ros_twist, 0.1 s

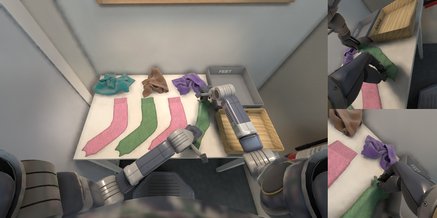R 582 -239 847, 0 0 -100, 99 11 0, 0, tips 15 38 125, 22 50 126, 5 49 125, -12 47 122, -27 49 109. L 322 -146 845, 0 0 -100, -70 71 0, 0, tips 16 -38 125, 22 -51 126, 8 -50 126, -12 -46 122, -27 -49 109. Base. Head 0 58. Camera 102 -2 1510, 53 0 -85, 0 -100 0

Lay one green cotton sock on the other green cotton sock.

right_twist: {linear: {x: -0.037, y: 0.017, z: 0.141}, angular: {x: 0.00, y: 0.00, z: 0.00}}
right_gripper: {position: 0.000}
right_thumb: {thumb_x: 0.000, thumb_y: 0.000, thumb_z: 0.000}
right_index: {index_x: 0.000, index_y: 0.000, index_z: 0.000}
right_middle: {middle_x: 0.000, middle_y: 0.000, middle_z: 0.000}
right_ring: {ring_x: 0.000, ring_y: 0.000, ring_z: 0.000}
right_little: {little_x: 0.000, little_y: 0.000, little_z: 0.000}
left_twist: {linear: {x: 0.011, y: 0.011, z: 0.137}, angular: {x: 0.00, y: 0.00, z: 0.00}}
left_gripper: {position: 0.000}
left_thumb: {thumb_x: 0.000, thumb_y: 0.000, thumb_z: 0.000}
left_index: {index_x: 0.000, index_y: 0.000, index_z: 0.000}
left_middle: {middle_x: 0.000, middle_y: 0.000, middle_z: 0.000}
left_ring: {ring_x: 0.000, ring_y: 0.000, ring_z: 0.000}
left_little: {little_x: 0.000, little_y: 0.000, little_z: 0.000}
cmd_vel: {linear: {x: 0.000, y: 0.000}, angular: {z: 0.00}}
head: {pan: 0.00, tilt: 0.00}
